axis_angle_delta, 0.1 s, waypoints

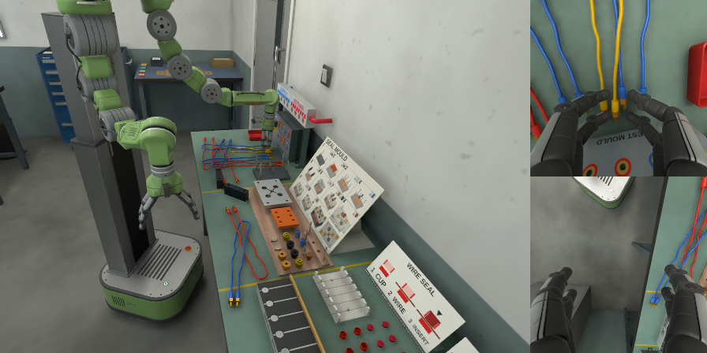R 405 -419 187, 0 0 -100, 82 57 0, 126, tips 18 -74 147, 18 74 147, -18 74 147, -18 -74 147. L 492 446 45, -5 -1 -100, -23 97 0, 23, tips 19 19 146, 18 -19 146, -18 -19 147, -18 19 147. Base. Camera 801 -1021 756, -17 83 -52, 97 24 6

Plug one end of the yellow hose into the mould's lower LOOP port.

right position: 0.1 0.0 0.0
left position: 0.1 -0.5 -1.0; rotation: -0.06 -0.92 0.38 0.6; gripper: 2.0; thumb: 0.0 -0.3 0.0; index: 0.0 0.3 0.0; middle: 0.0 0.4 0.0; ring: 0.0 -0.3 0.0
base: 0.0 0.0 0.0
